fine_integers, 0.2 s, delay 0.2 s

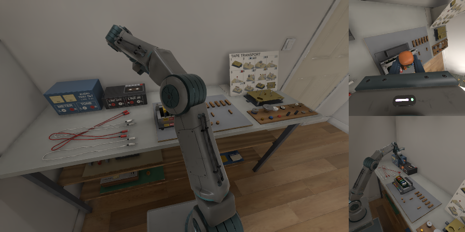R 622 93 256, 21 -64 -74, -19 -77 61, 33. Base. Camera 7 134 504, 75 -14 -65, -19 -98 0
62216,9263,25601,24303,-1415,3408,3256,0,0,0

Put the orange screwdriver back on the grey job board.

65684,6508,20806,23328,5150,-59,141,0,0,0
